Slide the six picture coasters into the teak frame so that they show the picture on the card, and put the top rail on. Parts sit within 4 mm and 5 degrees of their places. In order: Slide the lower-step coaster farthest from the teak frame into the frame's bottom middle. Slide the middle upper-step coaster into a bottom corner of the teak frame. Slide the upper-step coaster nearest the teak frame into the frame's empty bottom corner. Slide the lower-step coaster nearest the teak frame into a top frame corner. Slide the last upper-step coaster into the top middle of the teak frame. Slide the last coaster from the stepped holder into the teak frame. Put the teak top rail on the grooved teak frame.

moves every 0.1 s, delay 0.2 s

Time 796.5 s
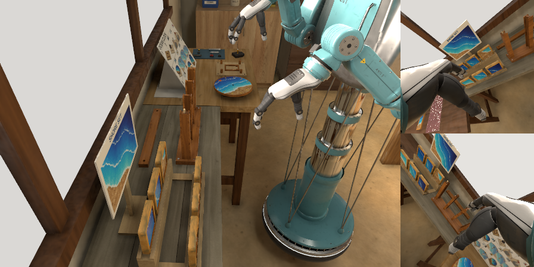C538 R535589505500600500402500478096t515488623i521606624m504606625e592597541 L542603404500600500597500522096t515512623i521394624m504394625e627593404

hold
B502501496
B507502485
B514504471
B520506457
B526507446
B530508437
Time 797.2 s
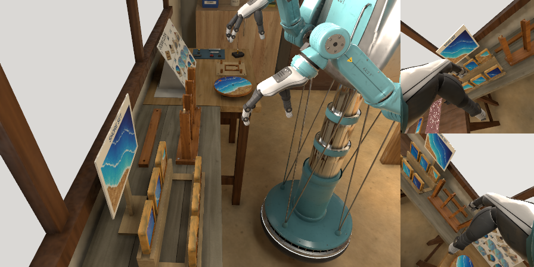C538 R532589511500600500401500486096t515488623i521606624m504606625e591597542 L530603409500600500599500514096t515512623i521394624m504394625e614593403

B533509431
B534509428
B533508429
B531508433
B528508440
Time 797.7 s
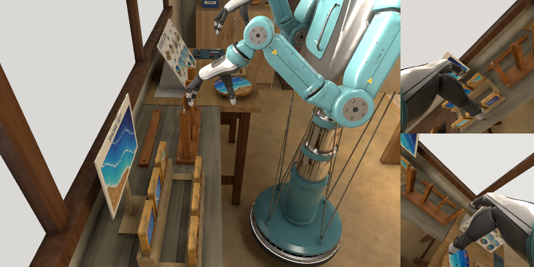C538 R522589530500600500401500512096t515488623i521606624m504606625e587597545 L494603432500600500599500488096t515512623i521394624m504394625e574593405

B524507450
B518505462
B511503475
B505501489
hold
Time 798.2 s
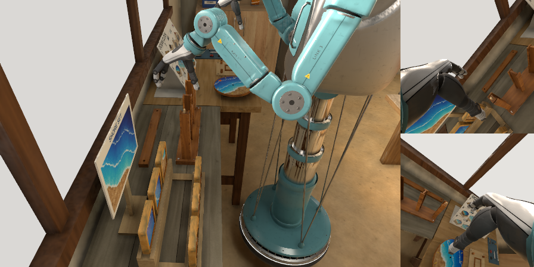C538 R518589545500600500404500529096t515488623i521606624m504606625e586597548 L474603453500600500596500471096t515512623i521394624m504394625e548593412

hold
hold
hold
hold
hold
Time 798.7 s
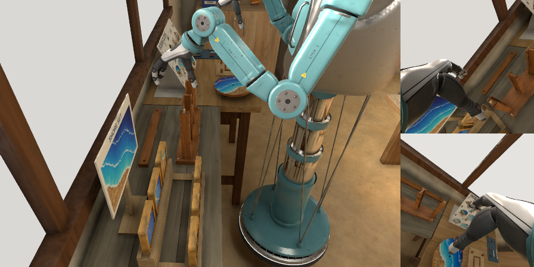C538 R519589545500600500404500529096t515488623i521606624m504606625e586597548 L474603453500600500596500471096t515512623i521394624m504394625e548593412

R502500507 L502502488500499500500t500498501i500502501m500502500
R504500514 L503504475500498500500t500493501i500507501m500508500
R506500517 L506506462500497501500t500489501i500511501m500512500
R506500517 L507508452500496501500t500488500i500513500m500512500
R506500517e505501515 L508510447500495501500t500488500i500511500m500512500
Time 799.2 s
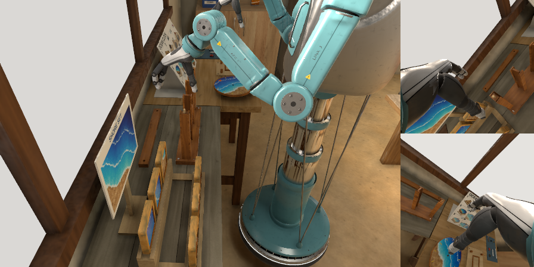C538 R520589550500600500404500529096t515488623i521606624m504606625e587597550 L475604444499600500596501473089t515505624i521402626m504401625e552593406

R505500517e506500520 L508512445500495501500t500488500i500511500m500512500
R505500518e506498524 L508513445500495501500t500486500i500512500m500512500
R505500518e507498526 L508513446500495501500t500487500i500512500m500512500
R506500517e508497527 L508514446500495501500t500495500i500502500m500501500
R506500517e509496526 L508516446500494501500t501483498i500510499m500505499
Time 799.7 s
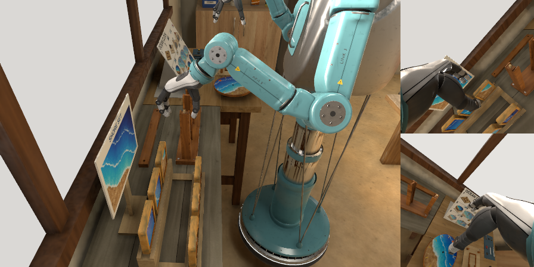C538 R523589559500600500404500529096t515488623i521606624m504606625e590597561 L480610416497600501598503482051t515486624i521420625m504419625e568591393

R505500517e510495525 L508518447500493501500t500499500i500503500m500503500
R505500517e510496519 L508520448500493501500t500493499i500507499m500505499
R505500517 L507522449499494501500t499505500i500498500m500502500
R506500517 L507525450499495501500t500503500
R506500517 L507528452t500504501
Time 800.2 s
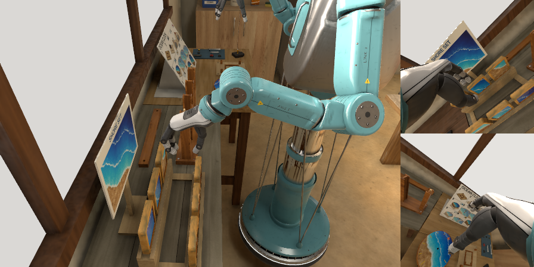C538 R526589568500600500404500529096t515488623i521606624m504606625e595595572 L484620388496600501600505493037t515478624i521427625m504425625e580588387

R505500517 L507532454
R504500515 L506537459
R503500512 L505542465e494501501
R502500507 L503541476
R502501504 L502536486
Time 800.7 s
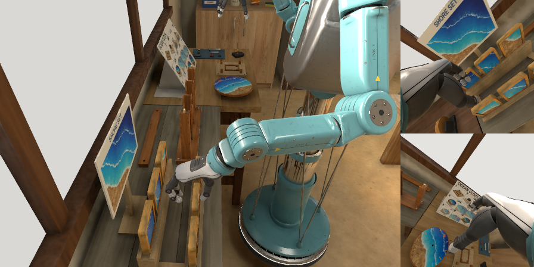C538 R528589576500600500404500529096t515488623i521606624m504606625e598594575 L488641363495600501600505495042t515482625i521425625m504425625e581586384

R501500502 L501526493
L500516497
L500508500
L500504501
L500502500
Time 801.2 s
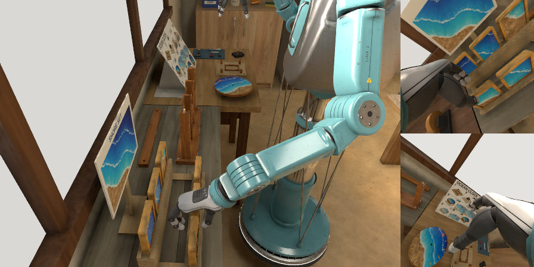C538 R529589577500600500404500529096t515488623i521606624m504606625e599594576 L488651360495600500600505495042t515482625i521425625m504425625e577588386

hold
hold
hold
L500506500
L501513500t500496500i500502501m500502501
L501517501i500501500m500500501
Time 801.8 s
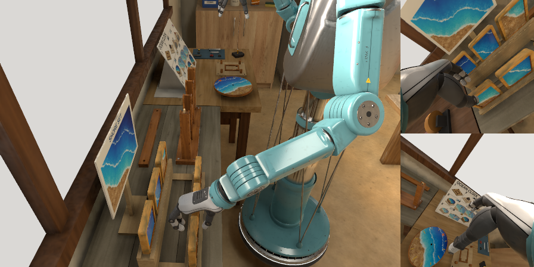C538 R529589577500600500404500529096t515488623i521606624m504606625e599594576 L488652360495600500600505495042t515482625i521425625m504425625e577588386

L501518500t500491499i500505500m500502500
L500518500t500496500m500504500
L500515500t500497500i500505500m500506500
L500509500i500504500m500505500
Lt500494499i500504499m500502499
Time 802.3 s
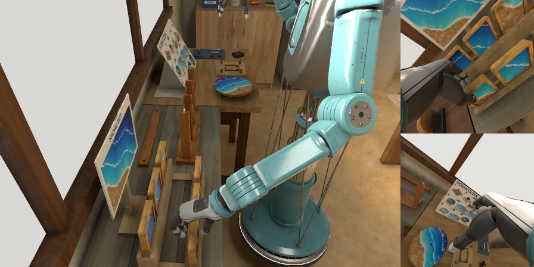C538 R529589577500600500404500529096t515488623i521606624m504606625e599594576 L488661360495600500600505495030t515475624i521430625m504429626e573589389

Lt500499500i500501500m500502500
Lt500495499i500503499m500502499
Lt500500501i500500501m500502500
Lt500495500i500506500m500506500
Lt500497501i500509501m500510501
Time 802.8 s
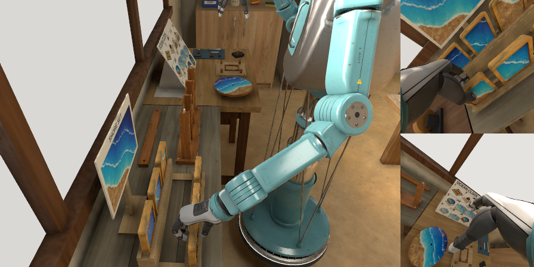C538 R529589577500600500404500529096t515488623i521606624m504606625e599594576 L488662360495600500600505495022t516471624i521434625m504433625e573589389

Lt500496500i500505500m500504500
Lt500496500i500505500m500505500
Lt500494498i500504499m500502499
Lt501487496i500509497m500505498
L500499500t502480493i499513495m500507497
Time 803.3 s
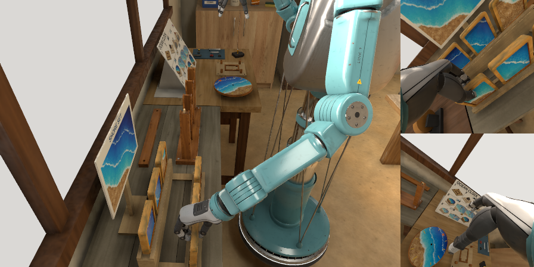C538 R529589577500600500404500529096t515488623i521606624m504606625e599594576 L488662360495600500600505495013t516468625i521440626m504440626e573589389

L500491500t502480493i499513495m500507497
L501481500i499514495m500508497
L501470500
L500461501
L499452503t501482493
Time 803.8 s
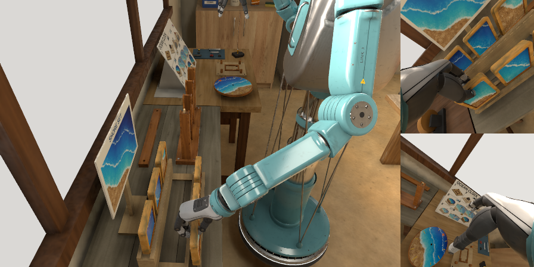C538 R529589577500600500404500529096t515488623i521606624m504606625e599594576 L489655360495600500600505495009t516465624i521441626m504441625e576588387

L499446507
L499445513t501483494e511494492
L499447521
L498451529
L498456536
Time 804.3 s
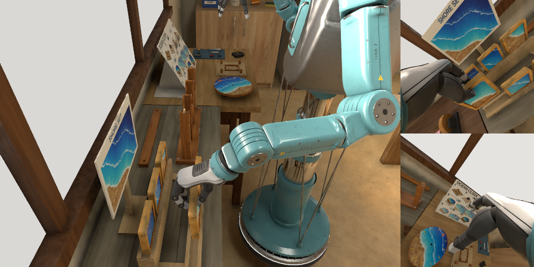C538 R529589577500600500404500529096t515488623i521606624m504606625e599594576 L488625367495600500600505495009t516465624i521441626m504441626e583585382

L498463542t501484495i499513495m501507497
L498468547
L497474551
L497479553i499512495
L497483555
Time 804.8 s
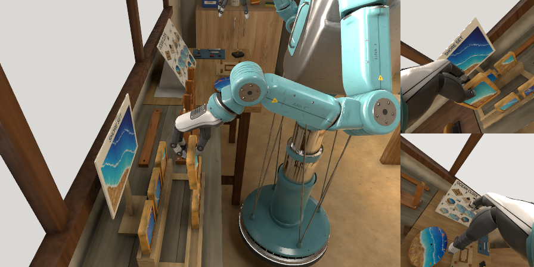C538 R529589577500600500404500529096t515488623i521606624m504606625e599594576 L487608392495600500600505495009t516465624i521441626m505441626e581585383

L498486556
L498490556e478511519
L498493557
L497495558501500500500
L497497557
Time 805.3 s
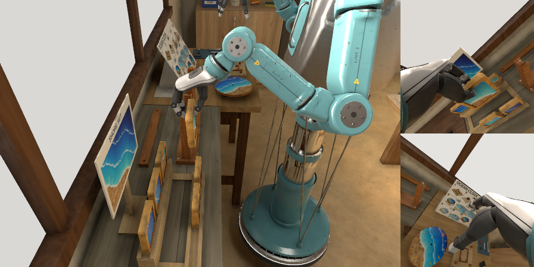C538 R529588577500600500404500529096t515488623i521606624m504606625e599594576 L486602418495600500600505496009t516465624i521441625m505441626e570590391

L497498557
L498499557
L498500558
L498500558
L497500558
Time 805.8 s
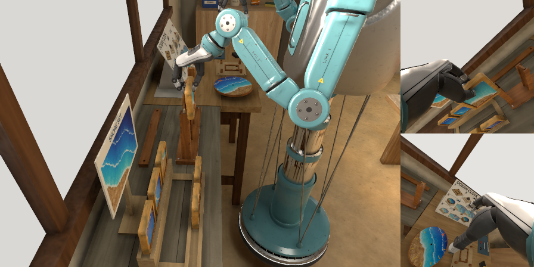C538 R529589577500600500404500529096t515488623i521606624m504606625e599594576 L484602452495600500600505496009t516465624i521441625m505441626e556595408

L497500557
L498500557e480497537
L498499556e474490527
L498499551e471486519
L498500542e475486516
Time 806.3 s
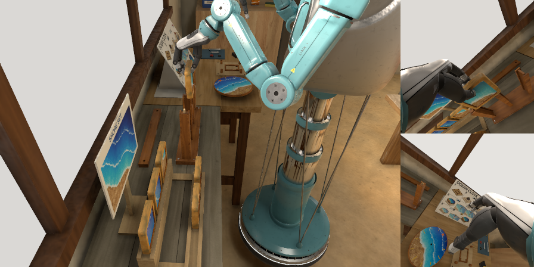C538 R529589577500600500404500529096t515488623i521606624m504606625e599594576 L482602479495600500600505496009t516465624i521441625m505441626e545594428

L499501529e485491513
L500500518
L500499510
L500500505
hold
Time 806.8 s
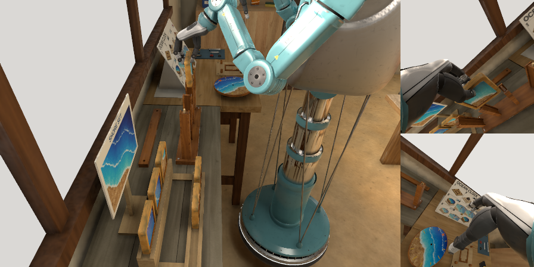C538 R529589577500600500404500529096t515488623i521606624m504606625e599594576 L482602494495600500600505496009t516465624i521441625m505441626e537590435

L500500500
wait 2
L499505499500500503500
L498510499499499505500
L499513499499499505500
L500513499500500504500
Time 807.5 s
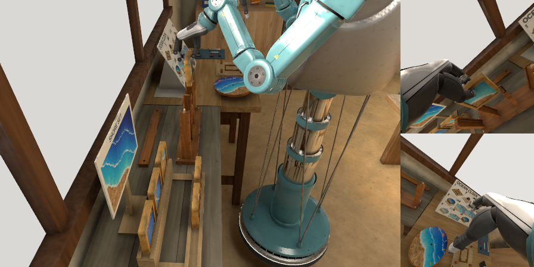C538 R529589577500600500404500529096t515488623i521606624m504606625e599594576 L481604494491600500600509496009t516465624i521441625m505441626e539591434

L500514500
L500514500
L500514500
L500517500e500500493
L500524500e501500492
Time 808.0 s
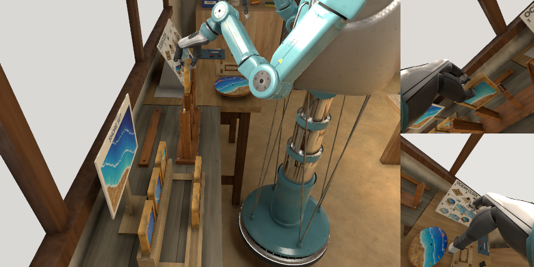C538 R529589577500600500404500529096t515488623i521606624m504606625e599594576 L481611494488599500599512496009t516465624i521441625m505441626e542593432

L500533499e506503493
L500540500e510505496
L500544500500500500500e510506498
L500545500t502484494e506503497
L500545500e504502498
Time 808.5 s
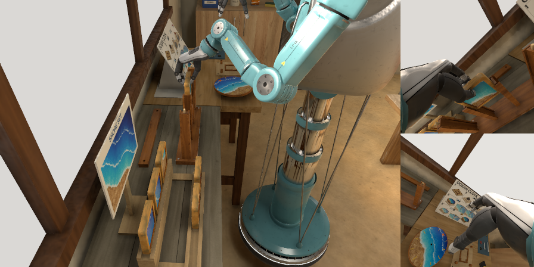C538 R529589577500600500404500529096t515488623i521606624m504606625e599594576 L481627494488599499599512496009t516465624i521441625m505441626e545594429

L500544500e505502502
L500543500e506503506
L500537500t502482494i499513495m500508496e505502507
L501530500t502486495i499510496m500506497e503502506
L501521500t501495499i500503499m500502499
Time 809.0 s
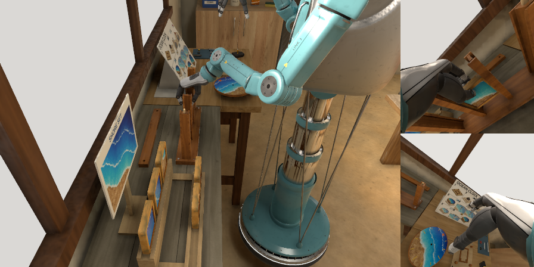C538 R529589577500600500404500529096t515488623i521606624m504606625e599594576 L481651494488599499599512496009t516466624i521441625m505441625e548595430

L500514500t500501500i500499500m500499500
R500500500 L500507500t500501500i500499500m500498500
Lt500502500i500498500m500498500
L500500500t500502500i500498500m500498500
Lt500506500i500494500m500494500
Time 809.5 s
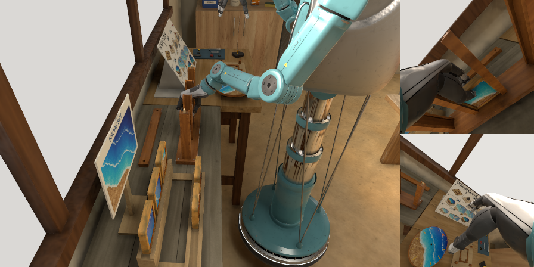C538 R529589577500600500404500529096t515488623i521606624m504606625e599594576 L481659494488599500599512496014t516468624i521439625m505438626e548596432

Lt500511500i500489500m500489500
Lt500512500i500488500m500488500
hold
hold
hold
